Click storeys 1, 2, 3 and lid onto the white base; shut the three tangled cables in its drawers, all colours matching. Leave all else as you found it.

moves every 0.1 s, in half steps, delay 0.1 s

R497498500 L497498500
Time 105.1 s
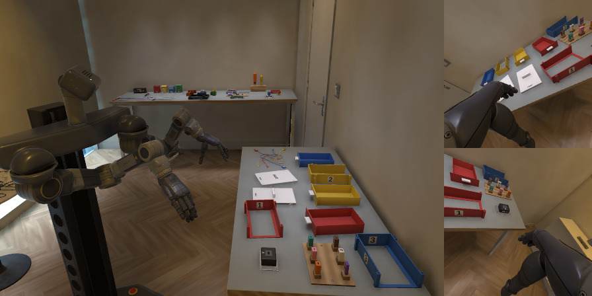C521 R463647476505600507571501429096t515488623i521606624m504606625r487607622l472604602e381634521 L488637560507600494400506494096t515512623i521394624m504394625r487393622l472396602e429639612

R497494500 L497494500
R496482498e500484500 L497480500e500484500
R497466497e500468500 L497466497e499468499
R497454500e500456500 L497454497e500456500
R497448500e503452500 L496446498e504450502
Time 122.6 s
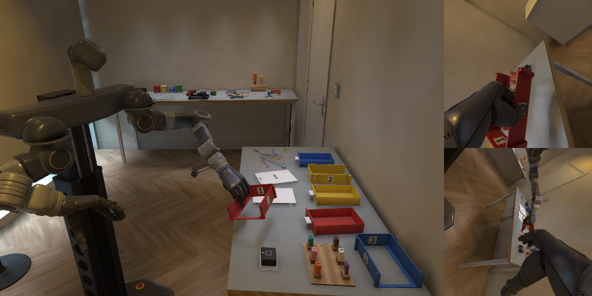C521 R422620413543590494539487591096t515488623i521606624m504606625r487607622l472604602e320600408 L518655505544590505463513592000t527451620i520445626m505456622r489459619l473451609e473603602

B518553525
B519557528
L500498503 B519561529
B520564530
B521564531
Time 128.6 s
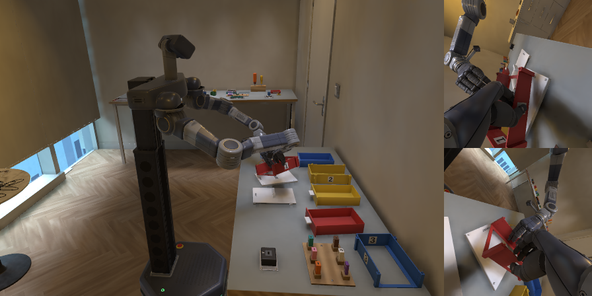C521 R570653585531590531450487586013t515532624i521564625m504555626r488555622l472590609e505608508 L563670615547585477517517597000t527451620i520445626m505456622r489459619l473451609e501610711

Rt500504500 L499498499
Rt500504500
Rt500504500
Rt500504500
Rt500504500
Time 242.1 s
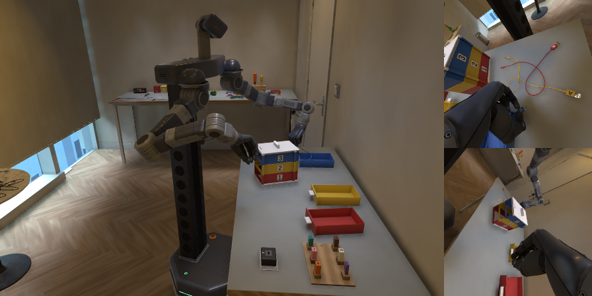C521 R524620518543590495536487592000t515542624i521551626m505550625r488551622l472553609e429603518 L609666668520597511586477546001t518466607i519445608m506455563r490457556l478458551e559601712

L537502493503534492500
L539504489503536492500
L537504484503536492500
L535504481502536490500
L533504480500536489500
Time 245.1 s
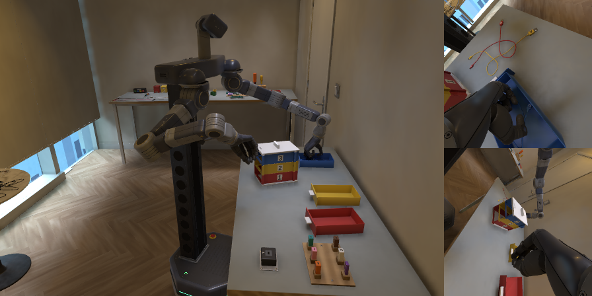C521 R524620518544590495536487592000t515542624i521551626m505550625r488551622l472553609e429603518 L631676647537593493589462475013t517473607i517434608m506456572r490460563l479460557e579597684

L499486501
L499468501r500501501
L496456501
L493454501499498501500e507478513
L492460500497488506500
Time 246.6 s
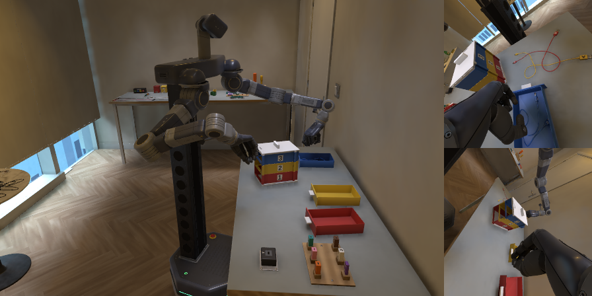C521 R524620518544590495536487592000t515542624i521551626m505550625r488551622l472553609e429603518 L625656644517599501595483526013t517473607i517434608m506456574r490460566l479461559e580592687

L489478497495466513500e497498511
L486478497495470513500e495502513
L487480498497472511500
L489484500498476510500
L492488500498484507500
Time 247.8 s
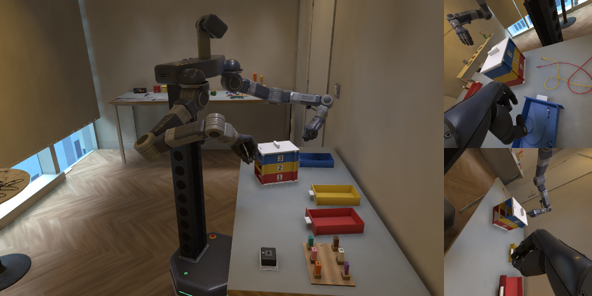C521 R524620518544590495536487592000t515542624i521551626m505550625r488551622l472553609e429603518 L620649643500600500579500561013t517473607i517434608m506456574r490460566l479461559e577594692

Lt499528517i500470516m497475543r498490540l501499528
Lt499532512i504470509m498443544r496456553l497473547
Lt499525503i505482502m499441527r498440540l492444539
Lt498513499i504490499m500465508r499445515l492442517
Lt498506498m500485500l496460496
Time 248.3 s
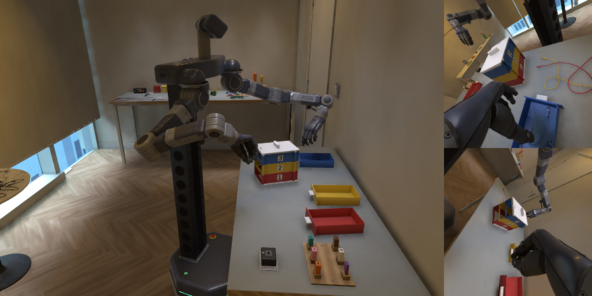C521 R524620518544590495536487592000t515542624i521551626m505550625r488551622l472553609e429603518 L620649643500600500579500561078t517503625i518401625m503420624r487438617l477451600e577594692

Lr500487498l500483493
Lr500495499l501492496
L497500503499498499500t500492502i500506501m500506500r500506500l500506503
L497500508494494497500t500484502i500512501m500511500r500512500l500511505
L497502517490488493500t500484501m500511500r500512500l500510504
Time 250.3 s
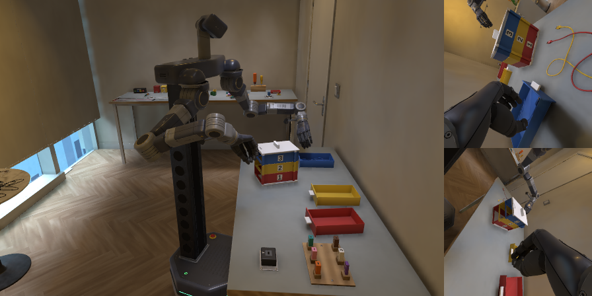C521 R524620518543590495536487592000t515542624i521551626m505550625r488551622l472553609e429603518 L619660658533590470545513589033t515477625i521429626m504429626r487428622l472427609e544617710

hold
L499498501
hold
L499504501t500494500i500506500m500506500r500506500l500505500
L497522500499500501500
L499540499t500494500i500506500m500506500r500506500l500505500
L499550499t500495500i500506500m500506500r500506500l500505500
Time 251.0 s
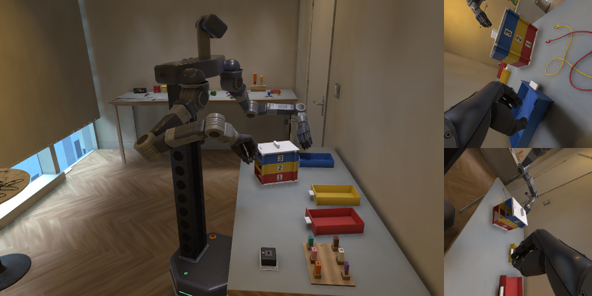C521 R524620518544590495536487592000t515542624i521551626m505550625r488551622l472553609e429603518 L619663658533590470545513589025t515473625i521433626m504433626r487433622l472430609e544618710

L497550500t500495500i500506500m500506500r500506500l500505500e502506490
L499544501t500495500i500506500m500506500r500506500l500505500
L499532501t500495500i500507500m500506500r500506500l500506500
L497516500t500495500i500507500m500506500r500506500l500506500
Lt500495499i500507499m500506499r500506500l500506500
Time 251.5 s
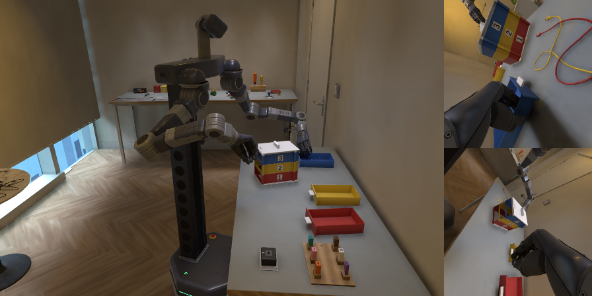C521 R524620518543590495536487592000t515542624i521551626m505550625r488551622l472553609e429603518 L619675657533590470545514588009t515466625i521442626m504442626r487441622l472438609e544620706

Lt500495499i500506499m500506499r500506500l501506500
Li500504499m500502499r500507500l501508500
Lt502476490i499514494m501505497l500507500
Lt506458475i498525487m501510494r500504499
Lt508451465i497530482m501513492
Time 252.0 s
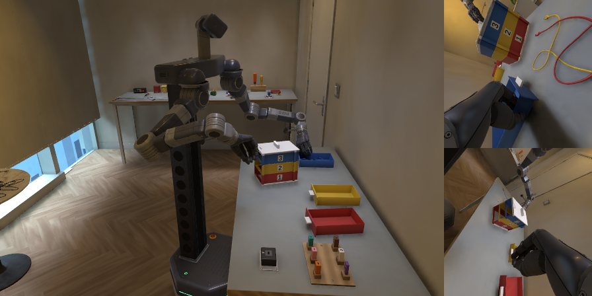C521 R524620518544590495536487592000t515542624i521551626m505550625r488551622l472553609e429603518 L619676657533590470545513588000t515462624i522447626m504449624r487451622l472448610e544620706

Lt508454467r502510495
Lt508454467i497531482m501514492l501501500
Lt507455468
hold
Li497532481r502506497
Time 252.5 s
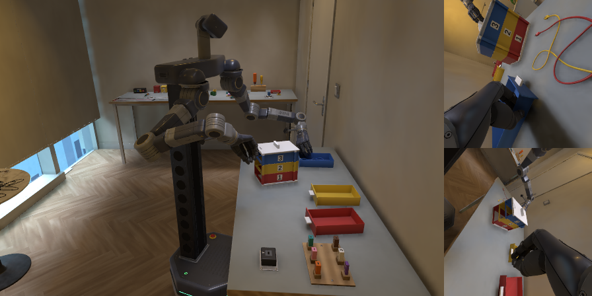C521 R524620518544590495536487592000t515542624i521551626m505550625r488551622l472553609e429603518 L619676657533590470545513588000t516459623i521447626m504450624r487453621l473451610e544620706

hold
L497486500
L497468500
L494452503
L490442501
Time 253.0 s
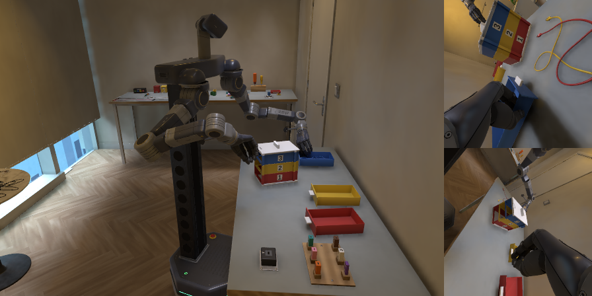C521 R524620518543590495536487592000t515542624i521551626m505550625r488551622l472553609e429603518 L619673657533590470545513589000t516459623i521446626m503450624r487453621l473451609e544620707

L480430499e485490522
L469420499e479490528
L462414500e476490525
L458410498e479490522
L459410497500502500500e484486521
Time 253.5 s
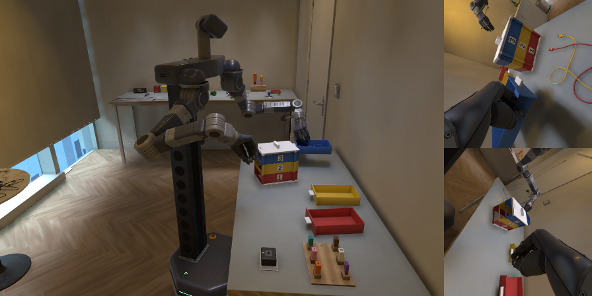C521 R524620518543590495536487592000t515542624i521551626m505550625r488551622l472553609e429603518 L613653657533590470545513589000t516459623i521446626m503450624r487453621l473451609e539617713

L460412499e491484519
L462414500e494482520
L463422499t505455468r502507496e495482518
L472438499e499484514
L480458499497502500500
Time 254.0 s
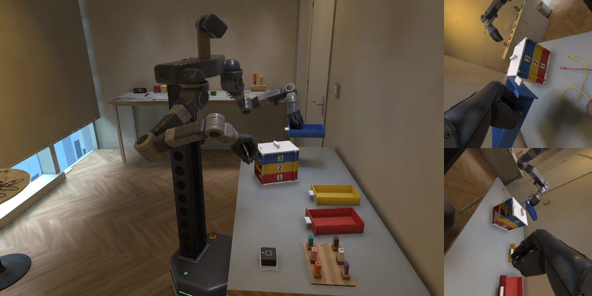C521 R524620518543590495536487592000t515542624i521551626m505550625r488551622l472553609e429603518 L603629657533590471545512588000t516459623i521446626m503450624r487453621l473451609e535613719

L490476501
hold
hold
L497500500
hold
Lt505456469i497533480 B499499500
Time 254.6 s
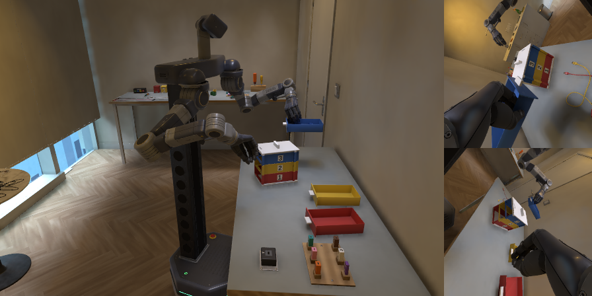C521 R524620518543590495536487592000t515542624i521551626m505550625r488551622l472553609e429603518 L600623657532590470546513588000t516459623i521446626m503450624r488453621l473451609e536611720

B496495502
B491488506
B486481510
B481473513
B476467516
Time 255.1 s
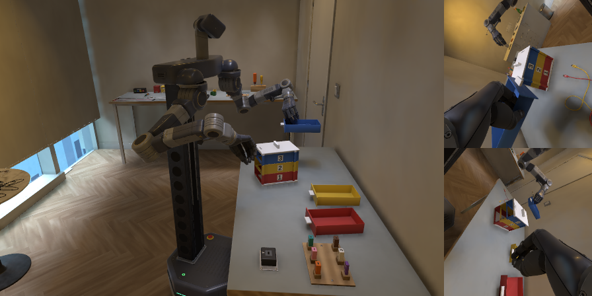C521 R522620517543590496534488593000t515542624i521551626m505550625r488551622l472553609e425603515 L595624656532590470545514588000t516459623i521447626m503450624r488453621l473451609e528611718

B471461519
B468456521
B465452523
B463449525
B462447526
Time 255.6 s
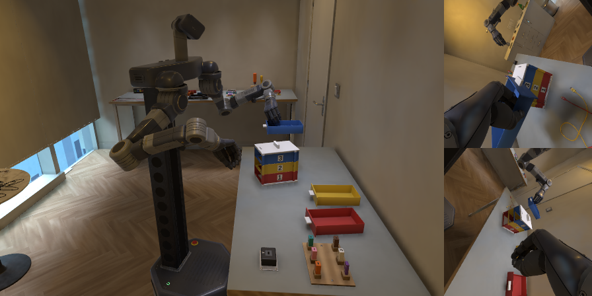C521 R507620507544590499528487595000t515542624i521551626m505550625r488551622l472553609e410603497 L571624651535590472539513591000t516459623i521447626m503450624r488453621l473451609e497612707

B461446526
B461446526
B462446526
Lt504456470m502514492 B463448525
B465451523
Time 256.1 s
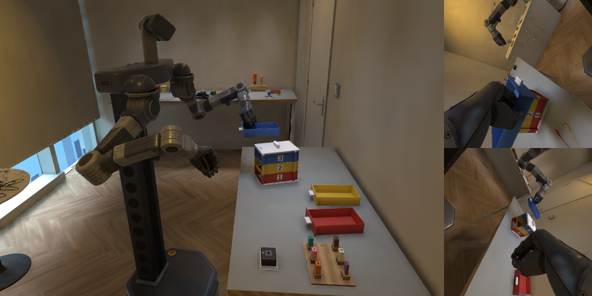C521 R485620490544590504517487598000t515542624i521551626m505550625r488551622l472553609e392603471 L533623640538590476528513595000t516459623i521447626m503450624r488453621l473451609e457611690

B467456521
B471461520
B475466517
B480472514
B485479510
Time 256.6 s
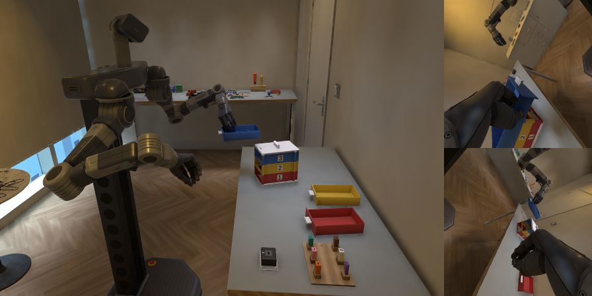C521 R471620475543590508510487599000t515542624i521551626m505550625r488551622l472553609e379603450 L506623629540590480520513597000t516459623i521447626m504450624r488453621l473451609e427611673

B490486507
B495493503
hold
hold
hold
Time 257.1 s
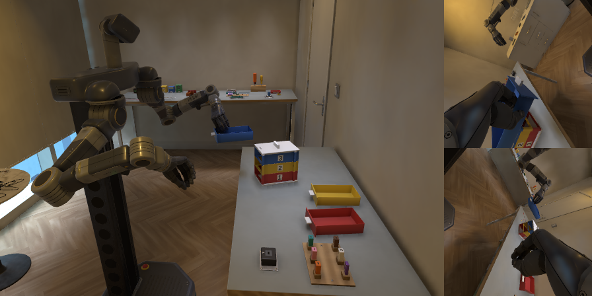C521 R467620471543590509507487599000t515542624i521551626m505550625r488551622l472553609e376603443 L499623626540590480518513597000t516459623i521447626m504450624r488453621l473451609e419611668

hold
hold
hold
hold
Lt503456471i497534480m502514491r501506497
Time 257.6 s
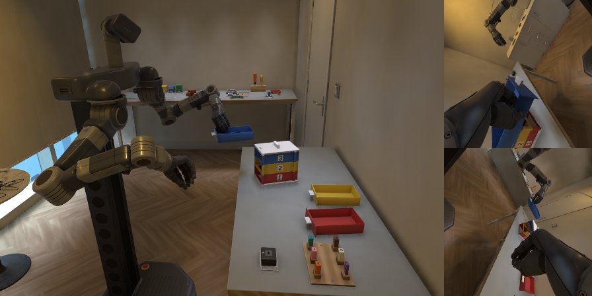C521 R467620472543590508507487599000t515542624i521551626m505550625r488551622l472553609e376603444 L499623626540590480518513597000t516459623i521447626m504450624r488453621l473451609e419611668

hold
hold
L493502487
L490510468500502500500
L489528450500504500500
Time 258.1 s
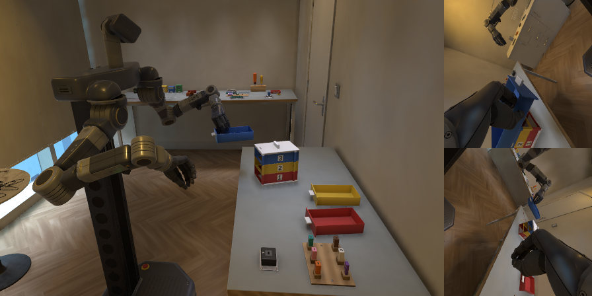C521 R467620472543590508507487599000t515542624i521551626m505550625r488551622l472553609e376603443 L499624626540590480518513597000t516459623i521447626m503450624r487454621l473451609e419612667

L488548434501506499500
L490560430e493534469
L491566432501504501500e493532469
L500558448501504501500e502524473
L515546464e515514484
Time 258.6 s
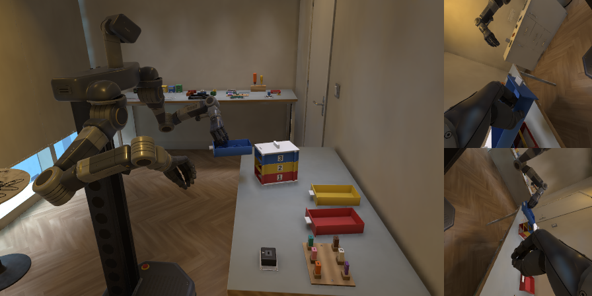C521 R467620472543590508507487599000t515542624i521551626m505550625r488551622l472553609e376603443 L496638608538590480522512597000t516460623i521447626m503450624r487453621l473451609e417620660

L525530482500502500500
L528516498
L520506504
L507500502
hold
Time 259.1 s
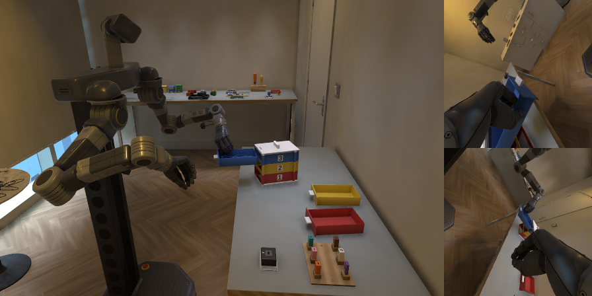C521 R468620472543590508507487599000t515542624i521551626m505550625r488551622l472553609e376603443 L503646603537591480524512596000t516460623i521447626m503450624r487453621l473451609e423622658

hold
hold
hold
L501498501501498499500
L503498503501494499500
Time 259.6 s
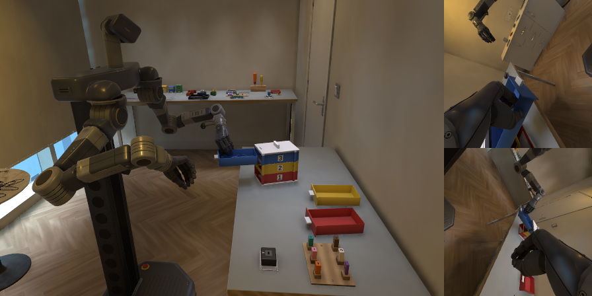C521 R467620472543590508507487599000t515542624i521551626m505550625r488551622l472553609e376603443 L503646603538590480523512597000t516460623i521447626m503450624r487453621l473451609e423621658

L501498501
hold
hold
Lt502456471i497534479
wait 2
L500498500
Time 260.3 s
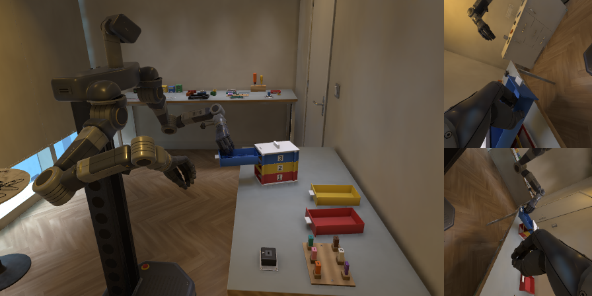C521 R467620472543590508507487599000t515542624i521551626m505550625r488551622l472553609e376603443 L504646603538590482521511597000t515460623i521447626m503450624r487453621l473451609e423622658

L503498500500500500500
L507500502
L508500503
L507498502
L504498502500500500500
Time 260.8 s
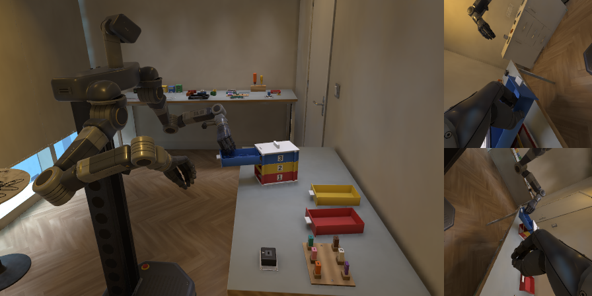C521 R467620472543590508507487599000t515542624i521551626m505550625r488551622l472553609e376603443 L506646604538591482521511597000t515460623i521447626m503450624r487453621l473451609e424621658

L500498503
L496498504500498500500
L496498504
L496498501500498500500
L499498499500496500500
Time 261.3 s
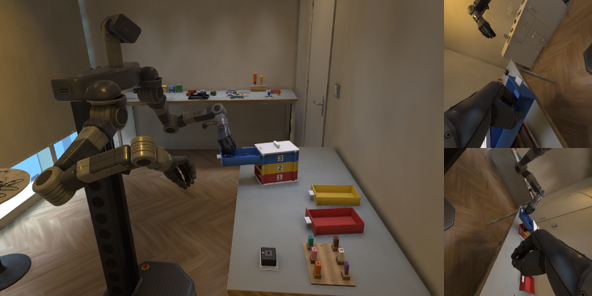C521 R467620472543590508507487599000t515542624i521551626m505550625r488551622l472553609e376603443 L506646604538591482520510597000t515460623i521447626m503450624r487453621l473451609e425621658

L500498494499492499500r503507496
L503500492499492499500
L506498492500494500500
L512498495500494500500
L516498496t502457472r501506496
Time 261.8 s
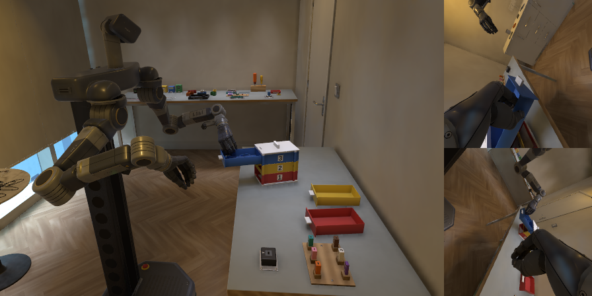C521 R467620472543590508507487599000t515542624i521551626m505550625r488551622l472553609e376603443 L507646602539591484515511598000t515460623i521447626m503450624r488453621l473451609e425622657

L511498498
hold
hold
Li497534478m502514491r501505497
hold
hold
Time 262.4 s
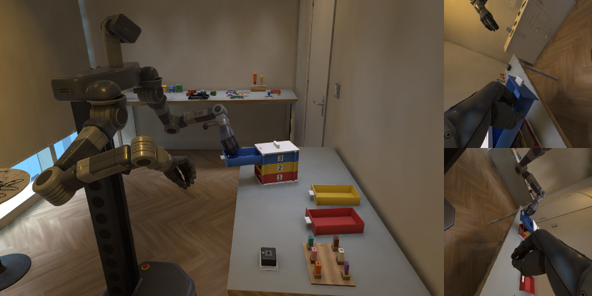C521 R467620472543590508507487599000t515542624i521551626m505550625r488551622l472553609e376603443 L510646602539591485513511599000t515460623i521448626m504450624r488453621l473451609e427621657

L511500500500498500500
L525500504
L535500506500498500500
L542498507
L546498509499500499500e542478507
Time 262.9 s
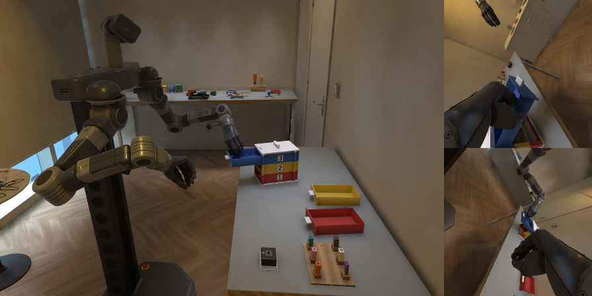C521 R467620472543590508507487599000t515542624i521551626m505550625r488551622l472553609e376603443 L515646603539591486511510599000t515460623i521448626m504450624r488453621l473451609e431620657

L545498510e541476506
L536498510
L528498507
L514498503r500504498
hold
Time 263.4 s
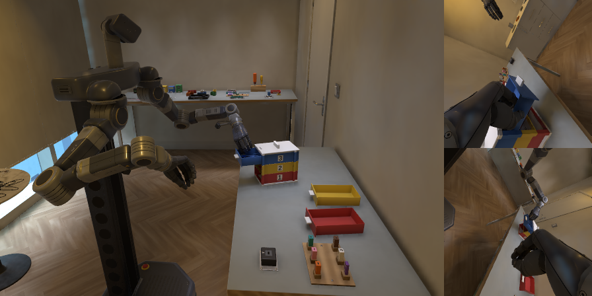C521 R467620472543590508507487599000t515542624i521551626m505550625r488551622l472553609e376603444 L527646605539591485511511599000t515460623i521448626m504450624r488453621l473451609e441615658

hold
hold
hold
L497500500500500500500t500476489i498519491m501508496r501502499
Lt501500500i500501500m500501500r501500500
Lt500501500i500498500m500498500r500498500l500498500
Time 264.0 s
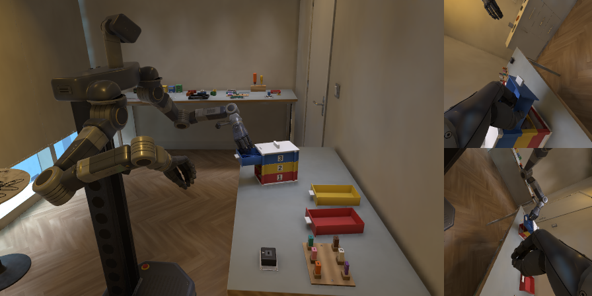C521 R467620472543590508507487599000t515542624i521551626m505550625r488551622l472553609e376603444 L527646605539591486511511599000t515460623i521448626m504450624r488453621l473451609e441615658

Lt499502500i499497500m500497500r499497500l500497500
Lt499502499i499496499m500496499r499496500l500495500
Lt499507500i500491499m500491500r500488500l500488500
Lt499513500i500486499m500485501r500483501l499482500
Lt500510501i500489500r500486500l500488500
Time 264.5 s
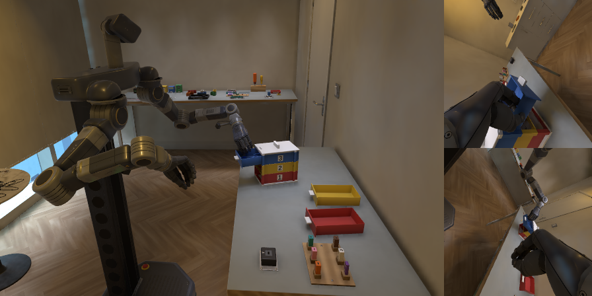C521 R467620472543590508507487599000t515542624i521551626m505550625r488551622l472553609e376603444 L527646605539591485511511599006t515465624i521442625m504445624r487447621l473445609e441615658

Lr500491500l500491500
L499498501r500496500l500495500
Lm500499500
hold
hold
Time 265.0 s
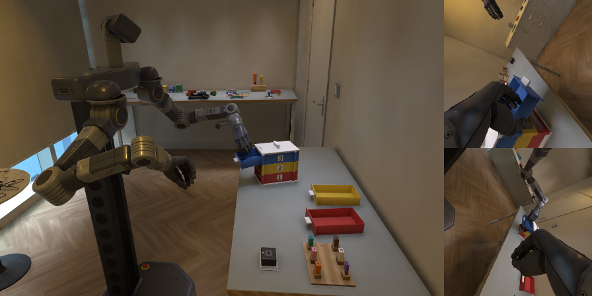C521 R467620472543590508507487599000t515542624i521551626m505550625r488551622l472553609e376603444 L527646605539591485511511599028t515475624i521431625m504432625r487432621l472430610e441615658

hold
hold
hold
L497488500
L494466500
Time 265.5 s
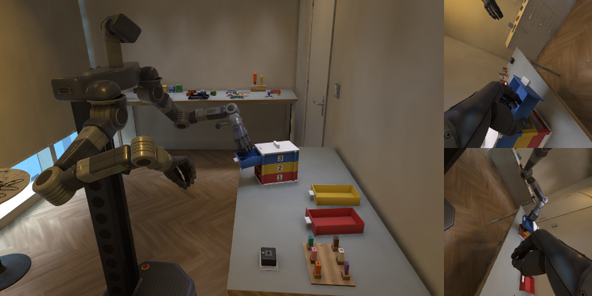C521 R467620472543590508507487599000t515542624i521551626m505550625r488551622l472553609e376603444 L527646605539591485511511599028t515475625i521431625m504432625r487431622l472429610e441615658

L477456499
L452462498500502494500
L429476500500502492500e440520509
L414490501499504490500e421530500
L416508501499504490500e416538486
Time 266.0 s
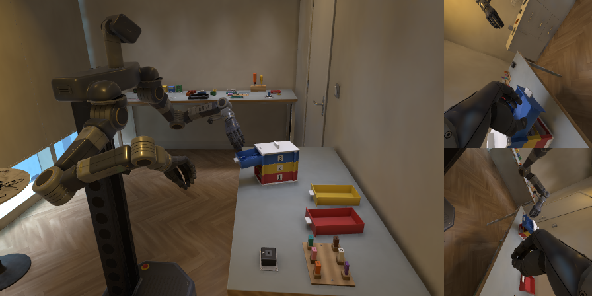C521 R467620472543590508507487599000t515542624i521551626m505550625r488551622l472553609e376603444 L515637605543589485513510599028t515475625i521431625m504432625r487431622l472429610e434616660

L431526502500502492500e420540473
L453544500500502494500e439534467
L480558499e463526469
L499562501e482518475
L504560502e491514481
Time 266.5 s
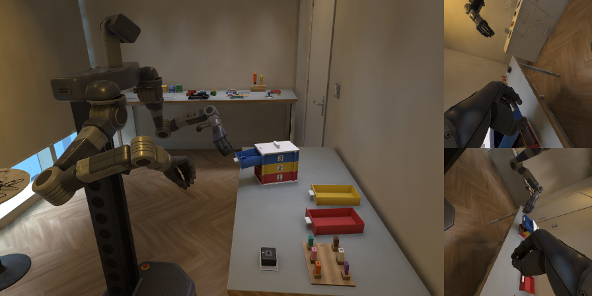C521 R467620471543590508507487599000t515542624i521551626m505550625r488551622l472553609e376603443 L502648605548586484516510598028t515475625i521431625m504432625r487431622l472429610e415626653

L508546503
L513524505
L517504503
L520494506
L520488506
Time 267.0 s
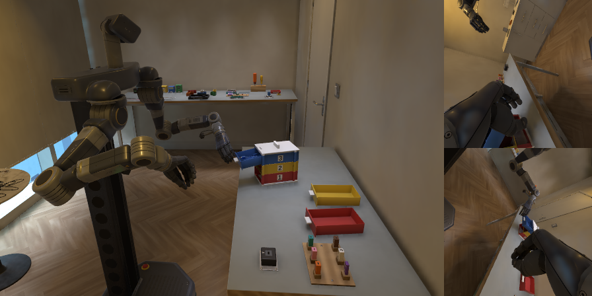C521 R467620472543590508507487599000t515542624i521551626m505550625r488551622l472553609e376603443 L506656605548586484516510598028t515475625i521431625m504432625r487431622l472429610e415628651

L521486505
L521484505
L520484506l500501499
L524488505
L534492507
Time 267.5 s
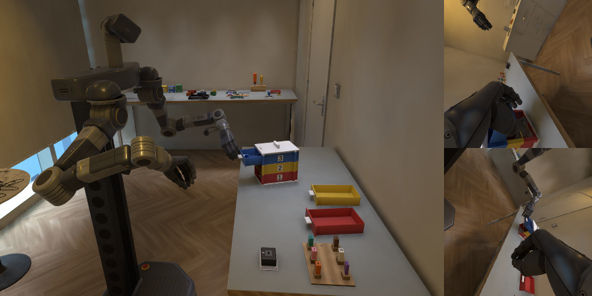C521 R467620472543590508507487599000t515542624i521551626m505550625r488551622l472553609e376603443 L513652607548586484516510598028t515475625i521431625m504432625r487431622l473429609e422625654

L541496509
L545498510
L545498510l499500501
L544498509e542478507
L538498508e535480506
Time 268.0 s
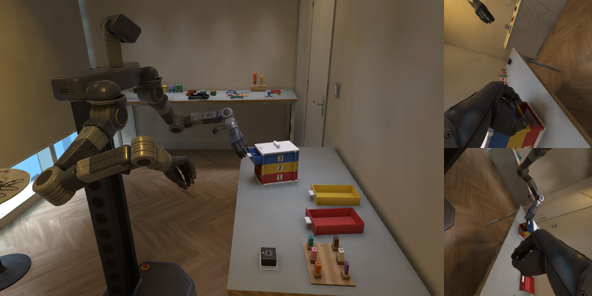C521 R467620472543590508507487599000t515542624i521551626m505550625r488551622l472553609e376603443 L525652609548586484516510598028t515475625i521431625m504432625r487431622l473429609e433620656

L525498507e525488501
L517500503e517492501
L514500503
L510500505
hold
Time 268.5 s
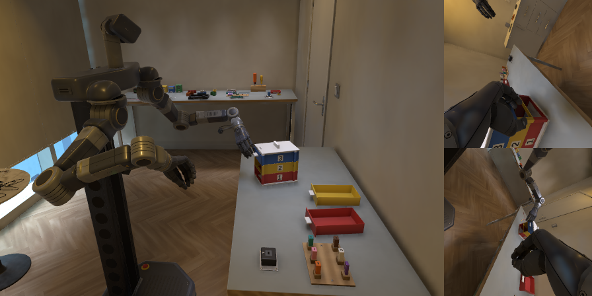C521 R467620472543590508507487599000t515542624i521551626m505550625r488551622l472553609e376603444 L531652610548586484516510598028t515475625i521431625m504432625r487431622l472429609e440616657

L501500501
hold
Ll498500499
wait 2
L479494498t500503500i500498500m500497500r500497500l498498500
L458486493
L450474487499498501500t500502500i500498500l499498501
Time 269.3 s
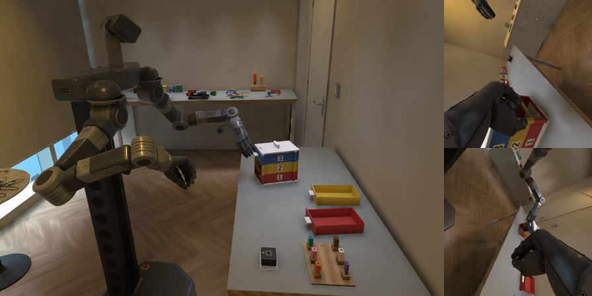C521 R468620472543590508507487599000t515542624i521551626m505550625r488551622l472553609e376603443 L531651610548586484516509598029t515475625i521431625m504431625r487431622l473428608e439617657

L455458484l500499501
L485434481498496504500
L516414482498494504500e543458523
L532406481498494504500e557446523
L532412484498496504500e557448515
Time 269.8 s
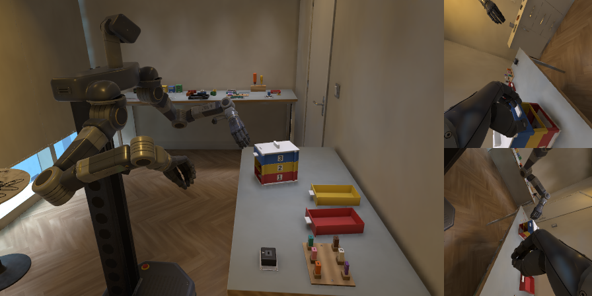C521 R467620472543590508507487599000t515542624i521551626m505550625r488551622l472553609e376603443 L524637606547587485512511599033t515477625i521429625m504429625r487428622l472426609e437615660

L523432487499496501500
L513454493
L503476497500498500500
hold
hold
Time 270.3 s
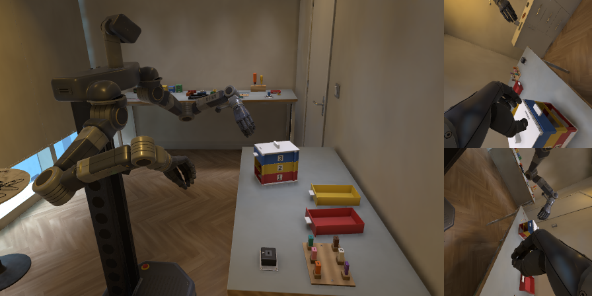C521 R467620472543590508507487599000t515542624i521551626m505550625r488551622l472553609e376603444 L530621603545588486508511599033t515477625i521429625m504429625r487428622l472426609e447605663

hold
hold
hold
L499500501
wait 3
B506497496
B515492489
B525487481
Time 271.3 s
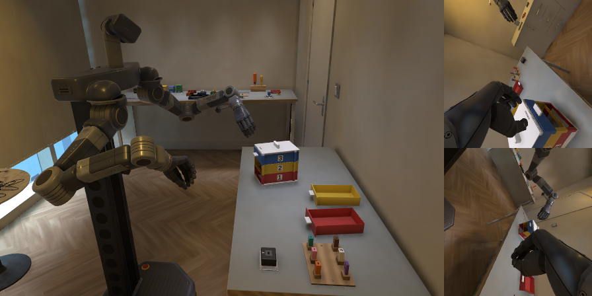C521 R467620471543590508508487599000t515542624i521551626m505550625r488551622l472553609e376603443 L531621602545588486509511599033t515477625i521429625m504429625r487428622l472426609e449606662

B535482474
B543478469
B548474465
B551472462
B552472461
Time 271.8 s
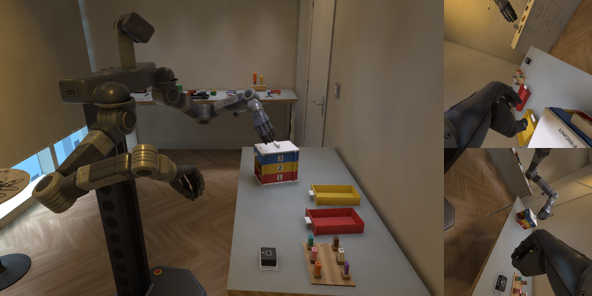C521 R477620450544590504518487598000t515542624i521551626m505550625r488551622l472553609e383603431 L554621573543588481519511598033t515477625i521429625m504429625r487428622l472426609e477605641

B550473461
B547474464
B543477468
B536481473
B527486479
